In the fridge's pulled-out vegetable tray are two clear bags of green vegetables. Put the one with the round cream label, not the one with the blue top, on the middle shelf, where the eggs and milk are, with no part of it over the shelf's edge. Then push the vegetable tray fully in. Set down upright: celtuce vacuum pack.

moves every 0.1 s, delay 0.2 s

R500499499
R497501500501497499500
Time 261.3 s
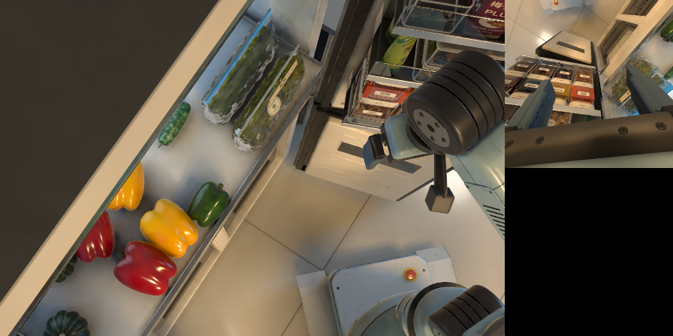C579 R552710300500600500402500480094e616702225

R493503500503493498500
R487508501506488496500
R481513501508482494500
R476517502509477491500
R472518502509474489500
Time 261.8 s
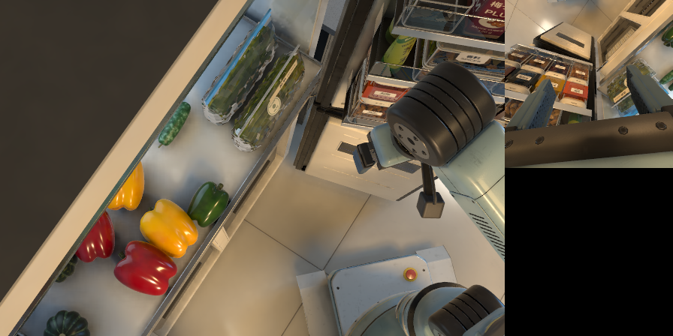C579 R548713300504600506406506467094e616702225

R471518502509473487500
R471518502509473486500
R472518502508473485500
R472519503506474484500
R472519504505475482500
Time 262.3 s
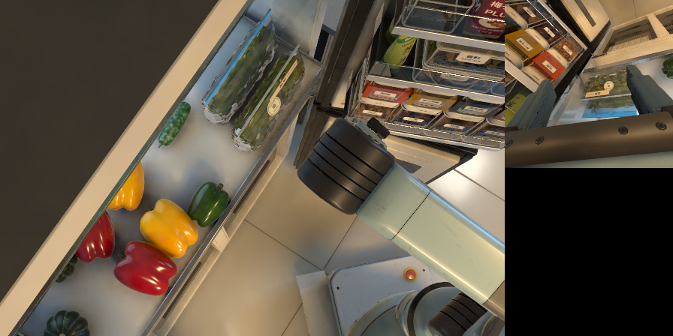C579 R533723301519594528436533431094e612702228

R473518504505475481500
R474518505505476481500
R474517506504477480500
R474517507503478478500
R475518508502479477500
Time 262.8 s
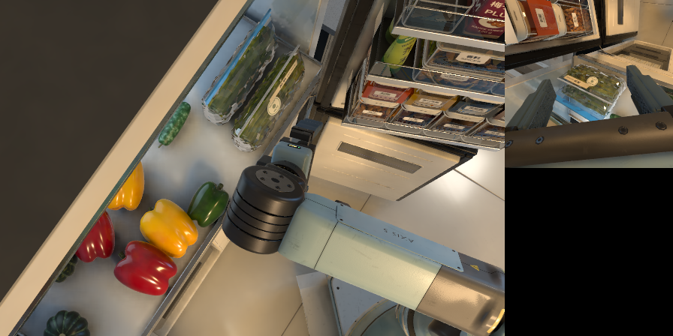C579 R519733304532582548488554416094e604702235

R476517508502480476500
R476517510501481475500
R476517510501482475500
R477517511500483474500
R478516511500484473500
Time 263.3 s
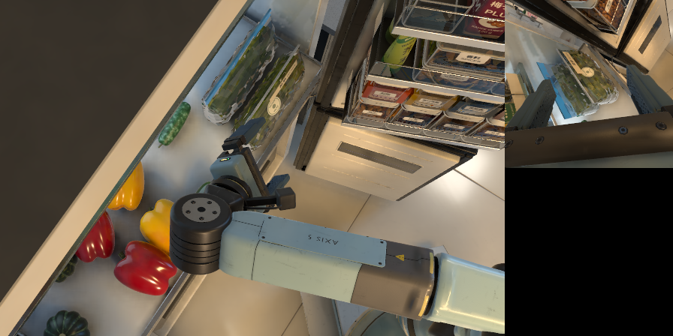C579 R505743309543563565543548424094e590704245

R477517511499486472500
R478515510499488473500
R480514509499489475500
R485510507499492480500
R489507504499495486500
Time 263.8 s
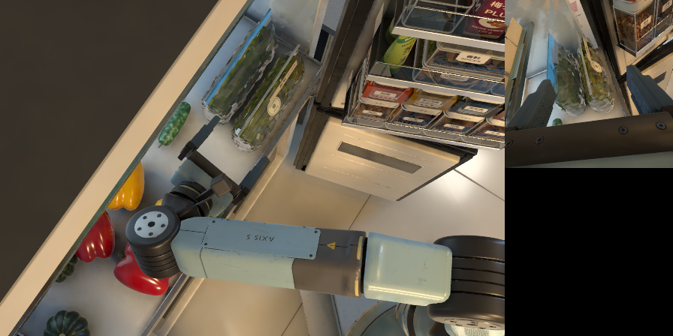C579 R493752315550540576578516440094e574710255

R494504503500498492500
R498500501500499497500
hold
hold
hold
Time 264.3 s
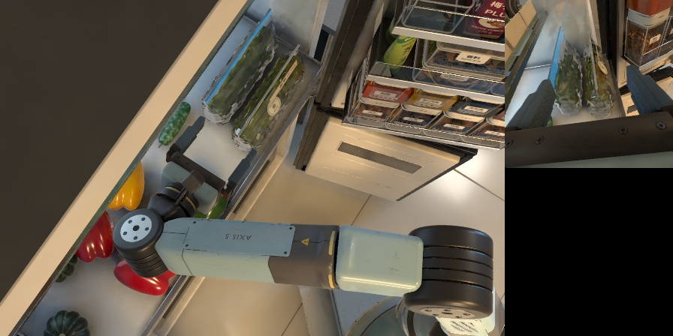C579 R489756317552532579584500445094e566713258

hold
hold
R501498499
hold
hold
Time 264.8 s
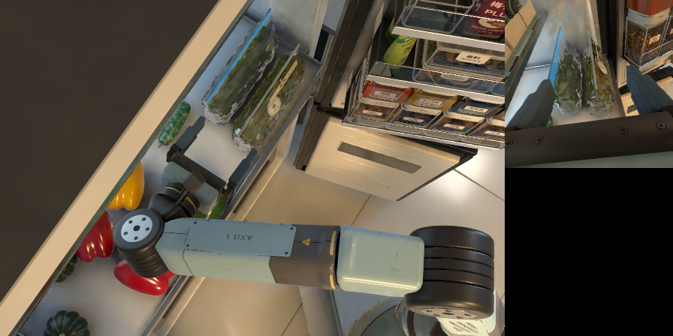C579 R489756317552532579584500445094e567713258

hold
R504503504501500499492
R508508510503500498500
R513513516504500498500
R516516520505500497492
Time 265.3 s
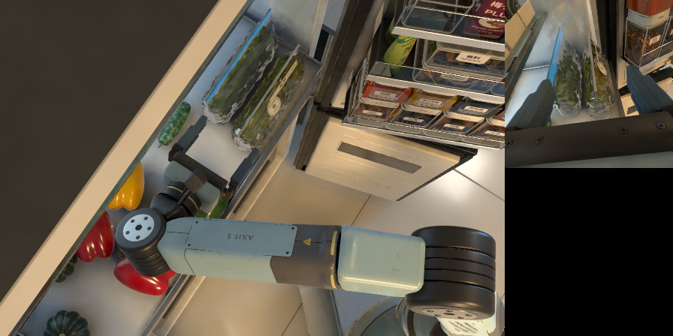C579 R490757318552531580584500445090e567713258

R518516521505500497500
R516515520504500497492
R514511516503500498500
R510508514502500498492
R510505512502500499500
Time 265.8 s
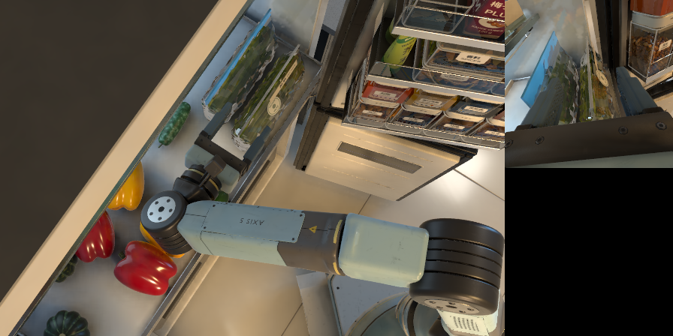C579 R498765329553521582584500445070e569713260

R509505513502500499492
R509504513
R507504511501500499492
R505501506
R501499501500500500492
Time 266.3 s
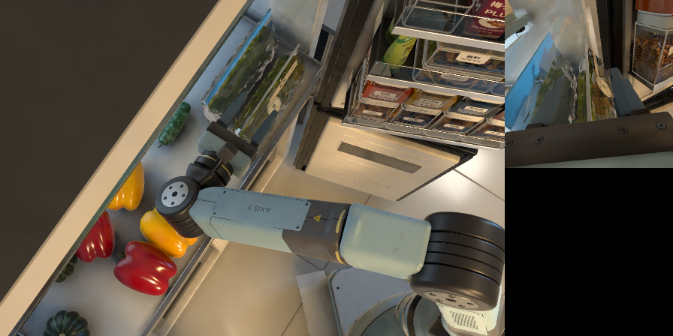C579 R503769336554518582584500445050e570713262

hold
R500499499500500500492
hold
R500499500500500500492
hold
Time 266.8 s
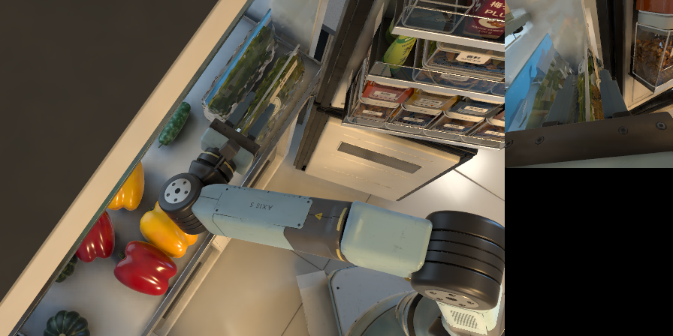C579 R504769337554517582584500445030e570713262

R500498499500500500492
hold
R500499499500500500494
hold
R501499500500500500497
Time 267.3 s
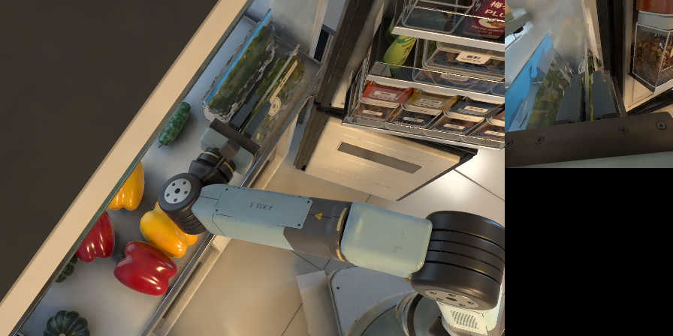C579 R504769337554517582584500445010e570713262

hold
R501499500500500500497
R501499500500500500497
R501499500500500500497
R501499500500500500497
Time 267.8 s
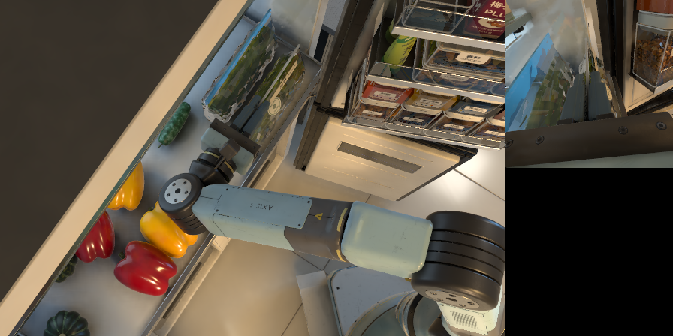C579 R504769337554517583584500446008e570713262

R500499500500500500497
R500498499500501500497
R500492499500501500497
R500484498
R499473496501500500497
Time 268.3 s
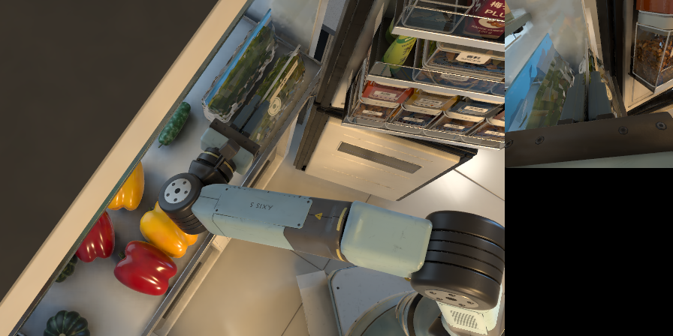C579 R504769337554517582584500445008e570713262

R498464494501499500497
R498458492
R497455489501498499500
R494457484501494499500
R492458478502490500500
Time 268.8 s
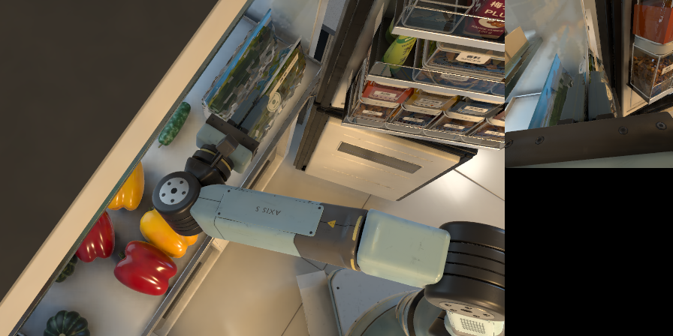C579 R503753334553519582584500446008e574711259

R490461471502487500500
R488464466501484499500
R487469464501482499500
R487474464501482500500
R487479467501482500500
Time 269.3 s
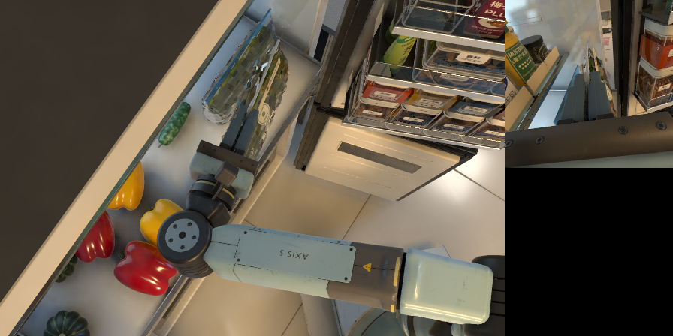C579 R498734320533518592594500466008e585706248

R488481468501482500500
R488484471502482500500
R488487473502482500500
R488489474501482499500
R489491475501482500500
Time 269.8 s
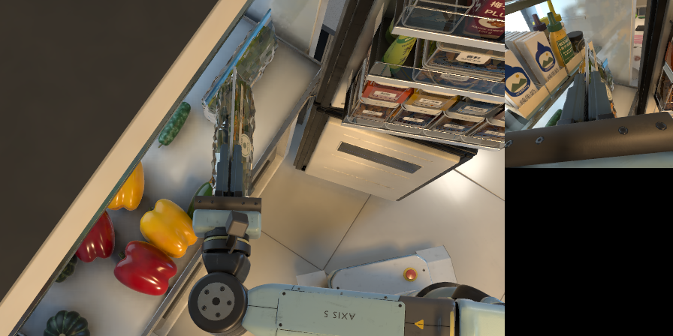C579 R491725304500518598600500500008e599702236

R489492476501482500500
R490493477501482500500
R490494478501482500500
R490495479501482500500
R490496479501482500500
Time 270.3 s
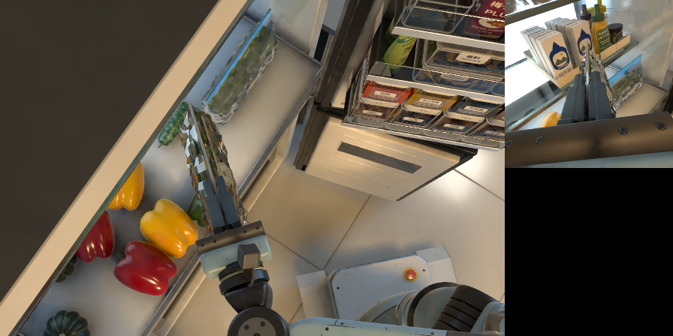C579 R484722291468518593594500533008e612702226

R490497479501482501500
R490497479501482501500
R490497479500482500500
R492497479500482500500
R492496480501483501500
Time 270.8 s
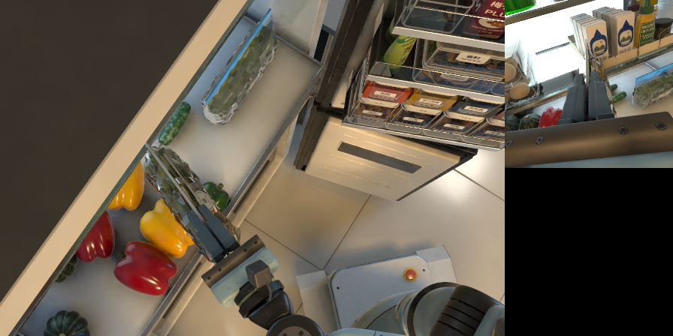C579 R479721279438518577578500563008e624703220

R493496482501485501500
R494497486501488501500
R497497490501492501500
R498497493500495500500
R499497496500497500500
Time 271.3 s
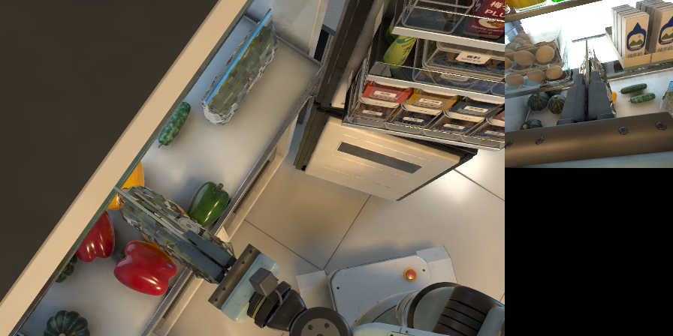C579 R475721270420518557558500582008e631704217

R500497499501499501500
hold
hold
R498497506501500502497
R495498513
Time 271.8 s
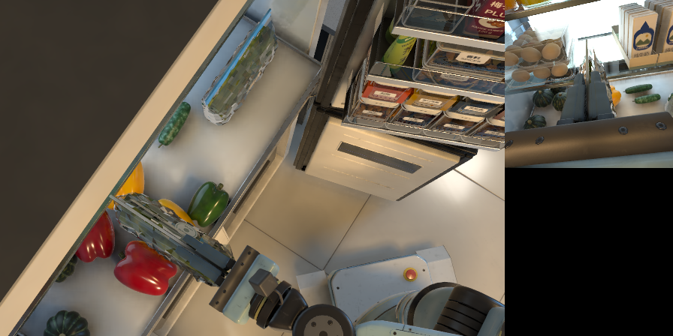C579 R474721269418518554555500584008e632704217

R489499522501500502500
R483498528501500502500
R473498530
R465498528501500501500
R460498527
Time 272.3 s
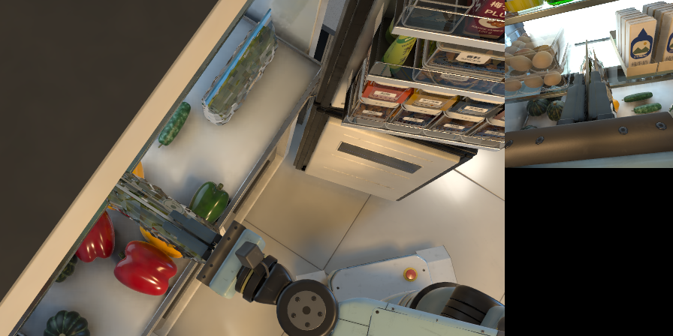C579 R468721279417516554555500584008e626703219

R460497527
R459496526
R459496526
R459497526
R460497526
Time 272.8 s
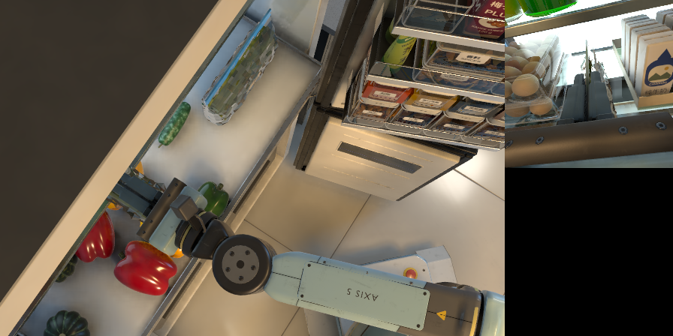C579 R446721294417516554555500584008e604702234

R464496522
R471496518
R479496513
R485498509
R491500505
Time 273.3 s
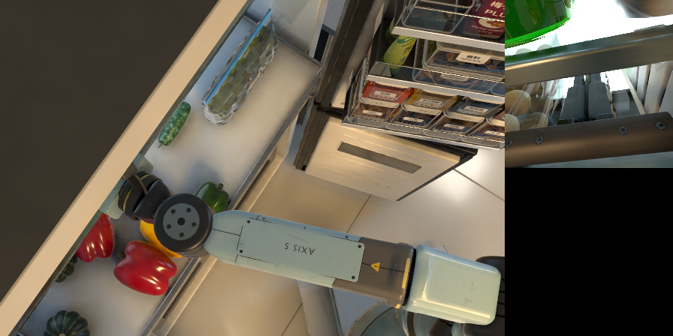C579 R427722307417516554555500584008e585706247

R494502503
R496502502
R497502501
R499501501
hold
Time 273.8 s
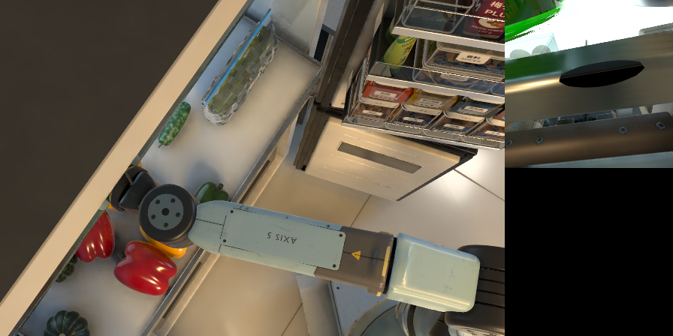C579 R423724309417516554554500584008e579708251

hold
R499500500500500500522
hold
hold
hold
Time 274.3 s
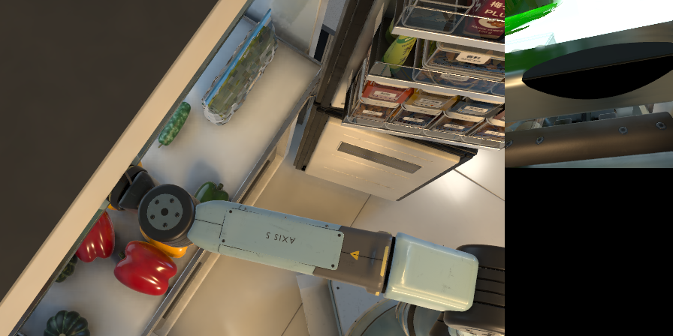C579 R423724310417516554554500584016e579708251

R501499499
R506499496
R512498492
R520497486
R527497482
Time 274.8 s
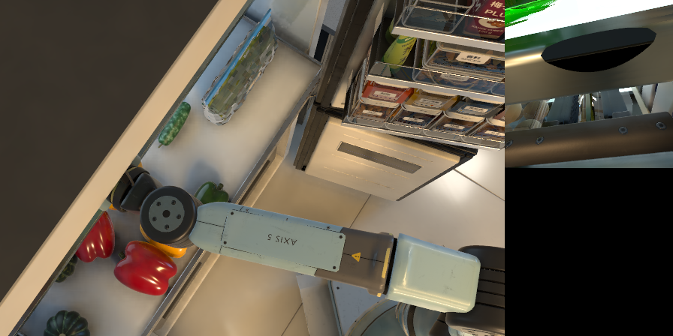C579 R424725309417515554554500584030e580707251

R532497478500500499500
R535498477
R536498476499500499500
R535497476
R532497478
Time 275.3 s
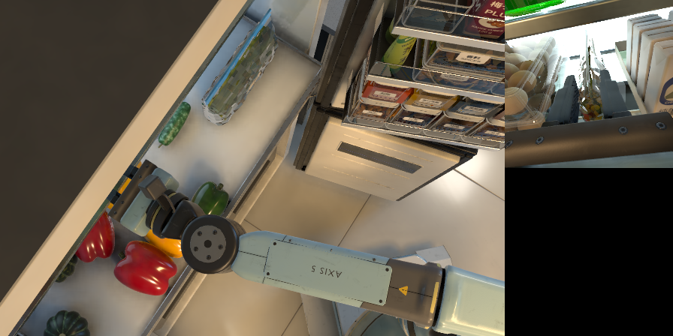C579 R440724299417516554554500584030e594703241

R528498481
R521499486
R513499491
R506499496
R502499498500500499500
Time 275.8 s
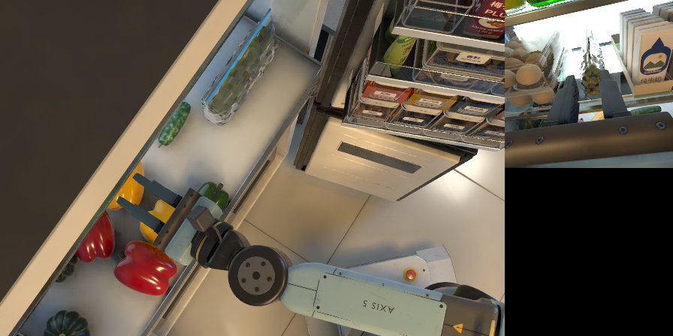C579 R454723289417516554554500584030e609702230

hold
hold
R507501497499500499492
R515505493498500498500
R527509488497500496492
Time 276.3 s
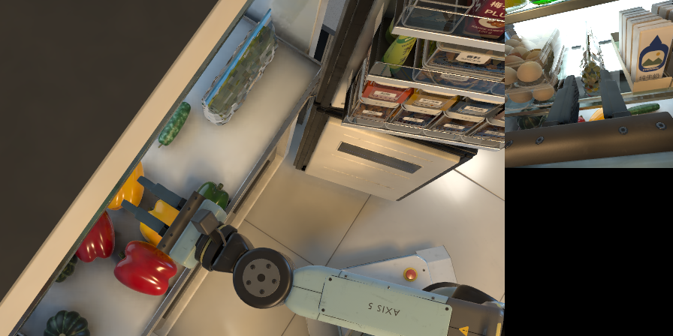C579 R456724288417518554554500584030e611702229

R535515484497500494492
R544520480496500493500e539504484
R547526480495501492494
R545534482493500491500
R540542485493500489497
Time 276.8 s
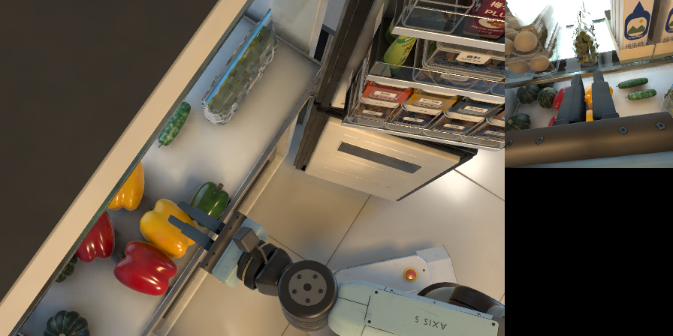C579 R473732280420528552555500584010e625703221

R531551492492500488500
R522557496492500488500
R514560501492500488500
R509560502493500488500
R506560504493500489500
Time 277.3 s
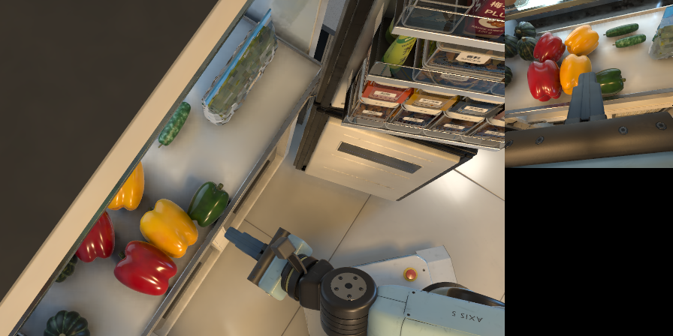C579 R491758275427550547554500584000e639705221

R504558505493501489500
R503549505494500491500
R501541504496500493500
R500534503497500496500
R498531503498500497500
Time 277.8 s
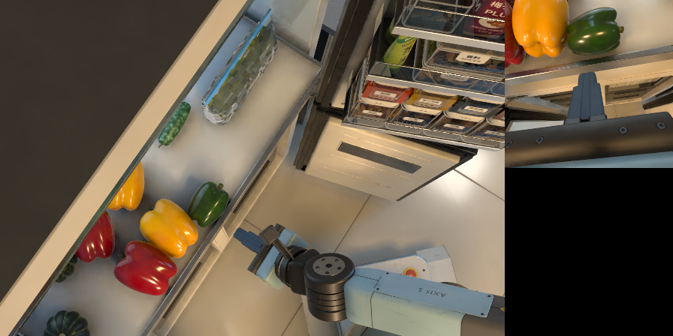C579 R493788278438567540555500584000e629703227

R497523503
R496517502
R498508502
R499502500
hold
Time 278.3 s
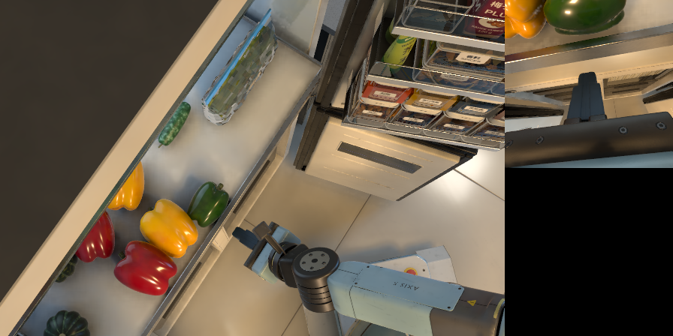C579 R492801279441571539555500584000e618702229

hold
R496498503
R491498506
R489499507
R489499507
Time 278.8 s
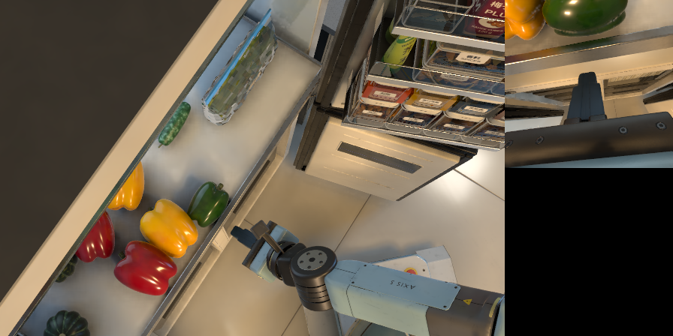C579 R491802280441571539555500584000e617702230

R487499508
R487498508
R484498510
R482498512
R477498514
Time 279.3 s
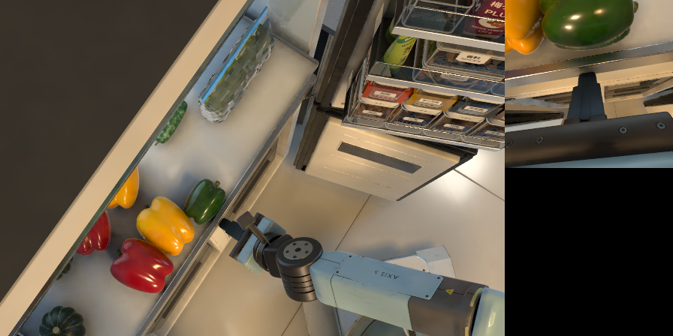C579 R485802284441571539555500584000e611702232

R474498516
R471498518
R470498519
R469498519
R469498519
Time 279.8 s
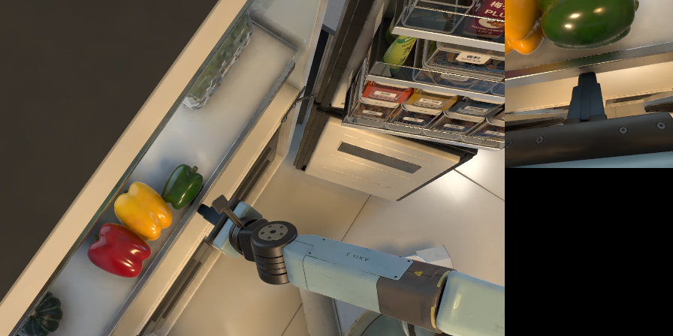C579 R474802292441571539555500584000e600702237

R471498518
R473498517
R478498513
R481498511
R485498509
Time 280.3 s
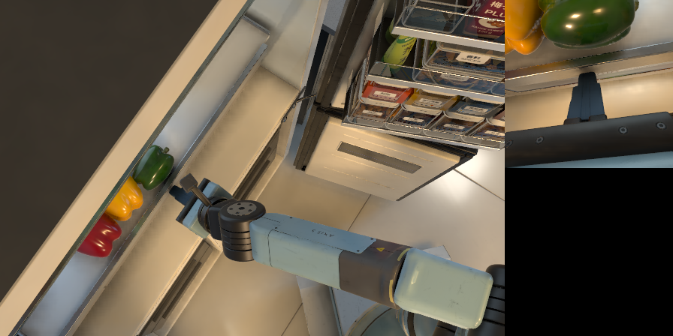C579 R460802301441571539555500584000e586705244

R486498507
R488498506
R489498505
R492498504
hold
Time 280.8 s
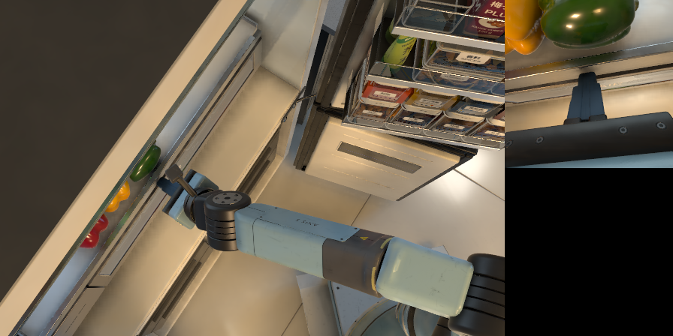C579 R455802304441571539555500583000e581707248

hold
hold
hold
R500495499500500501540
R506492495500500500540
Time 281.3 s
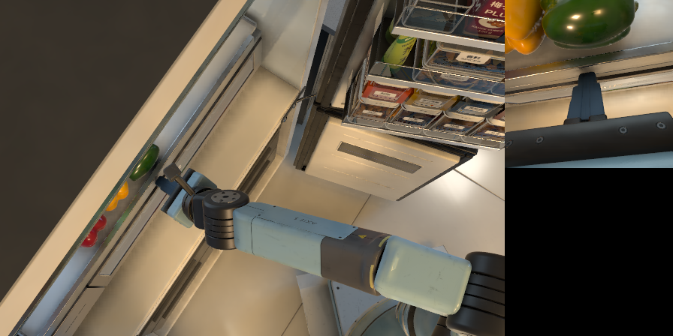C579 R454802305442571539555500584000e580707248

R516487488499500499540
R523482483499499499540
R527476482499500499540
R527473482499500498540
R527467482499500498540
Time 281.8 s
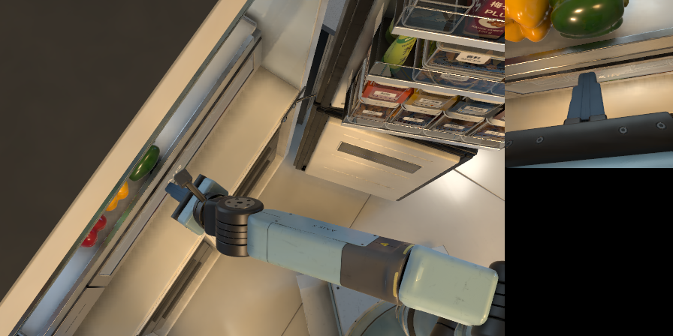C579 R461796300442572538555500584000e588705245

R526465483499500498540
R523467484499500498540
R519472487499500499540
R514479490499500499540
R510486493499500499540
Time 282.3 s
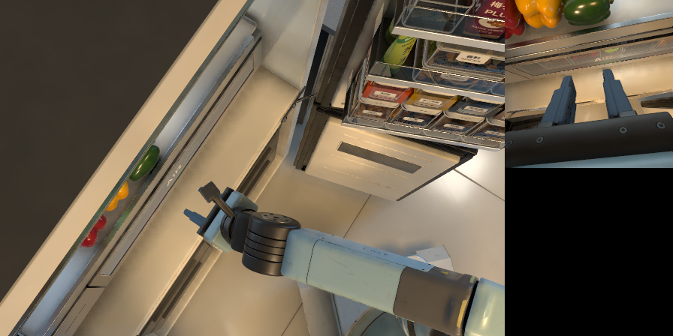C579 R475779291445575536555500584042e606702234

R505492497500500499539
hold
hold
hold
hold
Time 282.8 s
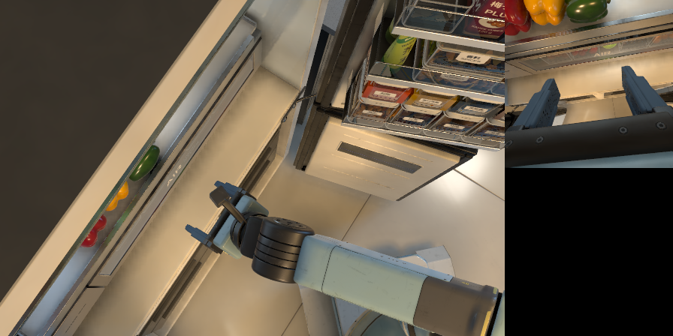C579 R478775289446576536555500584087e611702230

hold
hold
hold
hold
R500499499
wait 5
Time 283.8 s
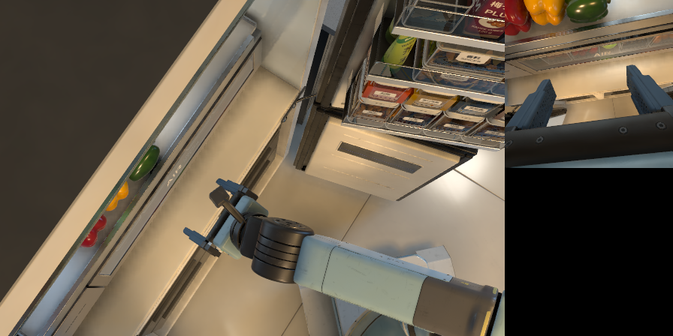C579 R478775288445576536555500584094e611702230

hold
hold
hold
hold
hold
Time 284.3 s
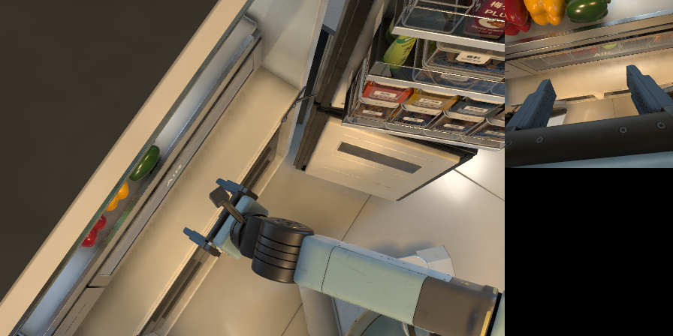C579 R478775288445576536555500584094e611702230

done
